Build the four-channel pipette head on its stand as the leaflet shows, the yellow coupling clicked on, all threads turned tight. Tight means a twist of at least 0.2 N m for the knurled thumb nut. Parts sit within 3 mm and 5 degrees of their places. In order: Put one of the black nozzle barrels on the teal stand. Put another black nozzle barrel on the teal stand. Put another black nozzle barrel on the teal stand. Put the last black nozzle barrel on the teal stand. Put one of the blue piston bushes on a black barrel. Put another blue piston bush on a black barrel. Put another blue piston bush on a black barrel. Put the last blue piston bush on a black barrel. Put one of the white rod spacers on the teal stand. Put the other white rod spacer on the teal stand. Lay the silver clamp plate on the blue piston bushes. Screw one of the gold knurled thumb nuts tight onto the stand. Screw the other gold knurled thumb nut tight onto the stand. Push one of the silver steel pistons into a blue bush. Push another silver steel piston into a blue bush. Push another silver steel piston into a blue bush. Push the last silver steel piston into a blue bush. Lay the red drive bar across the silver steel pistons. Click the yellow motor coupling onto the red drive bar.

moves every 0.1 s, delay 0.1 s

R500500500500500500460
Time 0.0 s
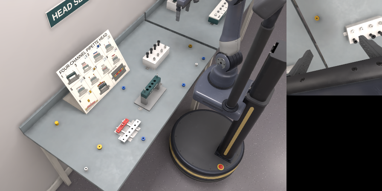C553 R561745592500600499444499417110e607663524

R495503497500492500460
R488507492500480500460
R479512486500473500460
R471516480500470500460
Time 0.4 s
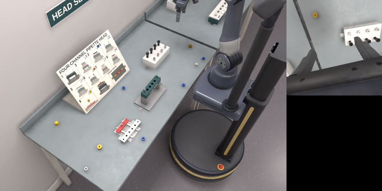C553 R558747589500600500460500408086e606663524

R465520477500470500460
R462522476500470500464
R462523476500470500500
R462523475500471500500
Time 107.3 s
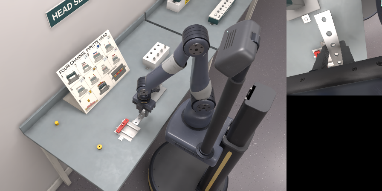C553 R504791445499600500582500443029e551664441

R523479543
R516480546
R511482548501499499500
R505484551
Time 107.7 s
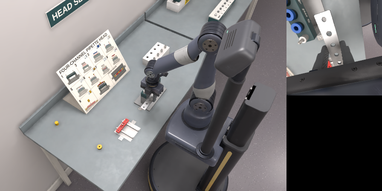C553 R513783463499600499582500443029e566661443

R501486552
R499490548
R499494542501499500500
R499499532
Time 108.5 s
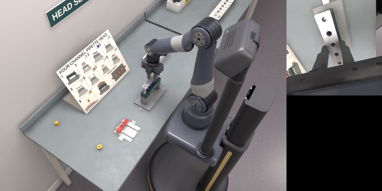C553 R514778492500600500583500445029e561662450

hold
R500503500
R500507500500501500500
R500509500
R500508500
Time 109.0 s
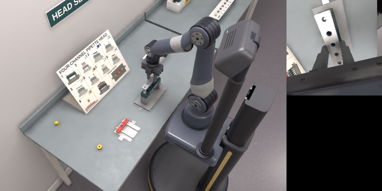C553 R514780492500600500583500444029e560663451

R500508500
R501509500
R501509500
R501508500
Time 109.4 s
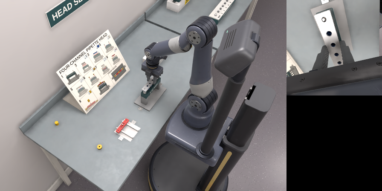C553 R514784492500600500583500444029e558663454

R500504500
R500501500
hold
hold
R500500500
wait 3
R501500500500500500513
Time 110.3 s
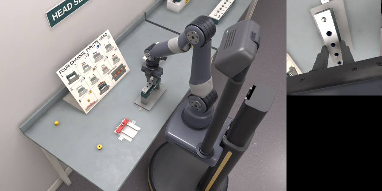C553 R514786492500600500583500444029e557664455

hold
hold
hold
R500496500
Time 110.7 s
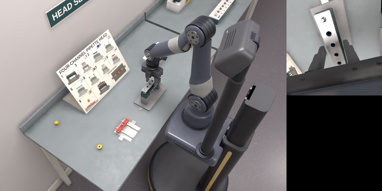C553 R514786492500600500583500444042e557664455

R498487498
R494481492
R484482479
R475487468
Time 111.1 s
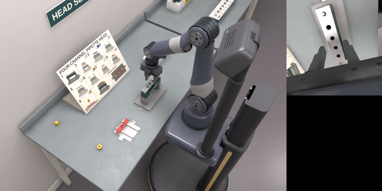C553 R512780489500600500583500444042e559663452

R470495462
R469501460
R468505459
R468507459
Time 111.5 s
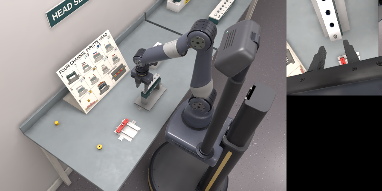C553 R498778472500600500583500444042e557663448

R468510460
R468511460
R469512460
R469512460
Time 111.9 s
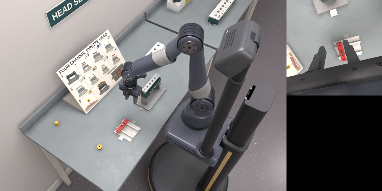C553 R484783455500600500583500444042e547665445

R469513460
R469514461
R469515461
R470516462
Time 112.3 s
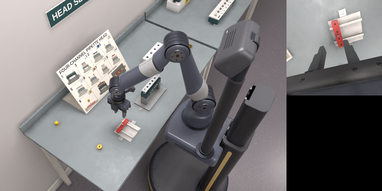C553 R470789437501600500583500444042e533670440

R470516462499499501500
R470517462
R471518462
R472518464
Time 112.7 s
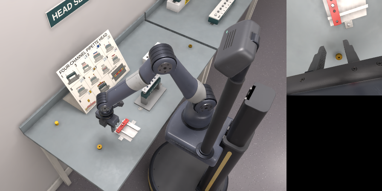C553 R457796420500600500583500445042e520679432

R475518467
R480516474
R486514482
R492511490
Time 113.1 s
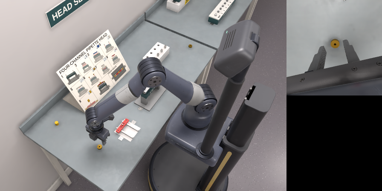C553 R446804407500600500583500445042e510689424

hold
hold
R501499500
hold
R501502501
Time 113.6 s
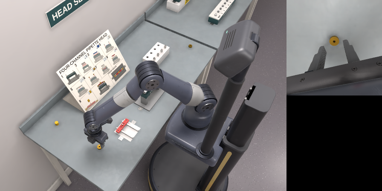C553 R445806405500600500583500445042e507692422

R501510501
R502516501
R501516500
R501513500
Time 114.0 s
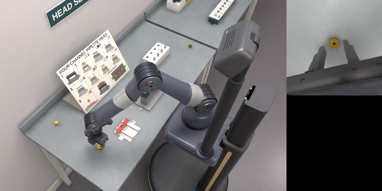C553 R445810405500600500583500445042e506694422

R501510500
R501506501
R501503501
hold
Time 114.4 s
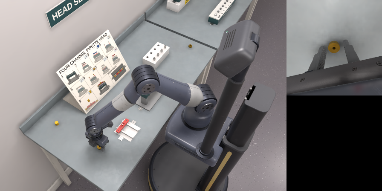C553 R445815405500600500583500445042e504697421

hold
R501499500500500500460
R501499500500500500460
R501499500500500500462
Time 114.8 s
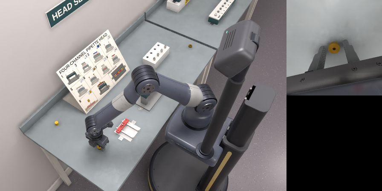C553 R445816405500600500583500445038e504697421

hold
hold
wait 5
R501498501
hold
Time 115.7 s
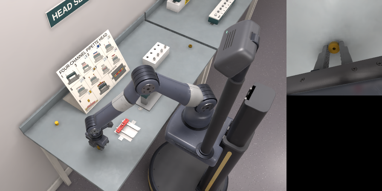C553 R445816405500600500583500445025e504697421

hold
hold
R506491505
R511482512
R518476522
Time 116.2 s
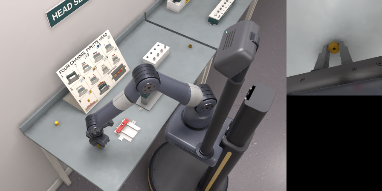C553 R447813406500600500583500445025e505695422

R525476530
R530475536
R532475538
R532476539
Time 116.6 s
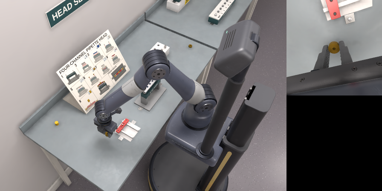C553 R457802420499600499583500445025e514684429

R533476540
R533477540
R533478540
R533479539
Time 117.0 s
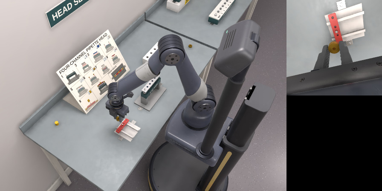C553 R471792437499600499583500445025e528673438

R533479540
R533479541
R533480541
R534481541
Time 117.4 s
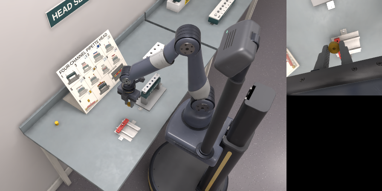C553 R486783454499600499583500445025e544666444

R533483540
R531485538
R527489534
R521495525501500499500
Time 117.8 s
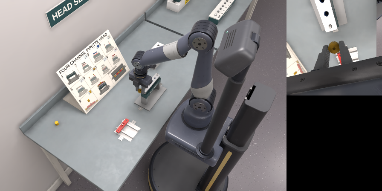C553 R499777470499600499583500445025e558662446

R513500518
R506502509
R502501503
hold
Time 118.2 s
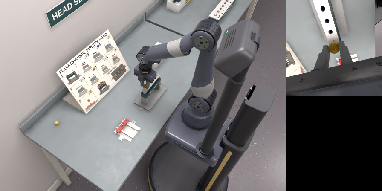C553 R504776477500600500583500445025e561662447

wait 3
R500500500
hold
R500500501
hold
hold
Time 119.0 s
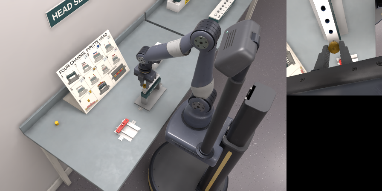C553 R504777477500600500583500445025e561662447

R500503500
R500506500
R501507500
R501506500
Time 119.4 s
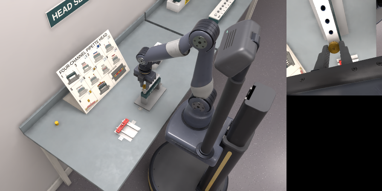C553 R504778477500600500583500445025e559662447

R500506500
R500506500
R500505500
R501503500
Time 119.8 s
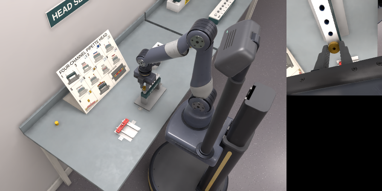C553 R504781477500600500583500445025e557663449

R500502500
R500501500
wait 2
R500501500500523500500
R500501500500547500500
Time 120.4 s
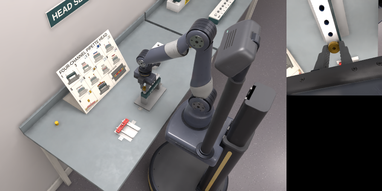C553 R504782477500600500583500445025e557663449

R500501500500555500500
R500501500500556501500
R500501500500556501500
R501501499500557500500
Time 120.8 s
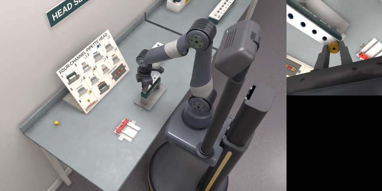C553 R504782477500600500523500403025e557663449

R501501499500557500500
R501501499500556501500
R501501499500557501500
R500501499500556500500
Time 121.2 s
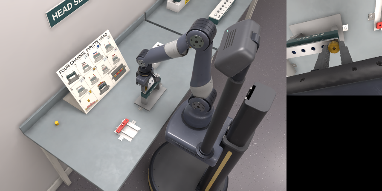C553 R504782477500600500443500418025e557663449

R500501499499556500500
R500501498499556501500
R500501498500556500500
R500501498499556501500
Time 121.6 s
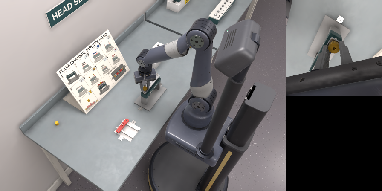C553 R504782477500600500401500488025e557663449

R500501498499556501500
R499501498500557501500
R499501498500556501500
R499501498499556501500
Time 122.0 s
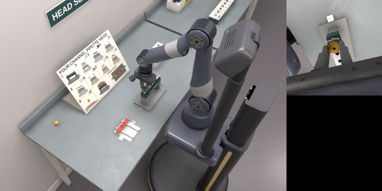C553 R504782477500600500424500565025e557663449

R499501499500556501500
R499501499500554501500
R499501499500542501500
R499501499500526501500
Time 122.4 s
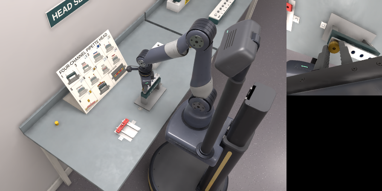C553 R504782477501600500497500600025e557663449

R499501499500513501500
hold
hold
R500500500500500500500
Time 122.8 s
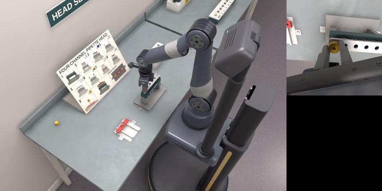C553 R504782477500600500521500598025e557663449

hold
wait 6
R500500500500500500510
hold
hold
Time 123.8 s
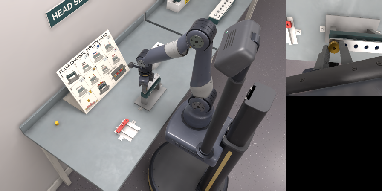C553 R504782477500600500521500598029e557663449

hold
hold
R501500500500486501500
R500500500500463501500
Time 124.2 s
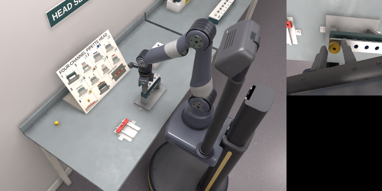C553 R504782477500600500518500598035e557663449

R499500500500449500500
R499500500500445500500
R501500500500444500500
R501500500500445500500
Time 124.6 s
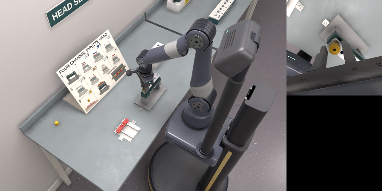C553 R504782477500600500446500584035e557663449

R501500500500444500500
R500500500500445500500
R500500500500445500500
R500500500500444500500
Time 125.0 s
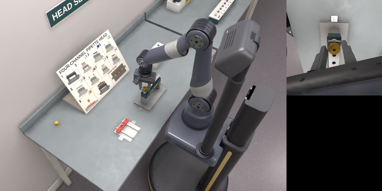C553 R504782477500600500401500516035e557663449

R501499501500444500500
R501499501500444500500
R501500500500444500500
R501500500501445500500
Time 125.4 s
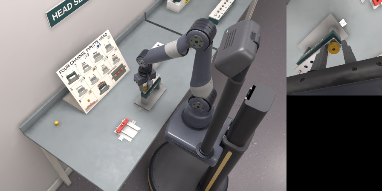C553 R504782477499600499422499437035e557663449

R500500500501445500500
R500500500500444499500
R501500500500444499500
R501499501500444500500
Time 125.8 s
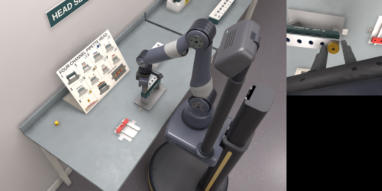C553 R504782477500600500494500400035e556663449

R501499501500445500500
R500500500500445500500
R500500500500444500500
R501500500500445500500
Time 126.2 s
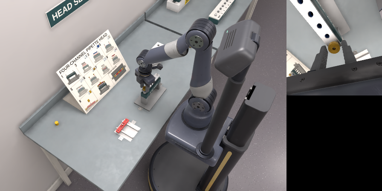C553 R504782477500600500571500429035e556663449

R501500500500460500500
R501500500500481500500
hold
R500499500500500500466
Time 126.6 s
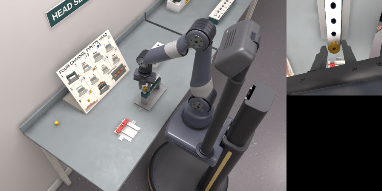C553 R504782477500600500595500470035e556663449

hold
hold
R500500501
hold
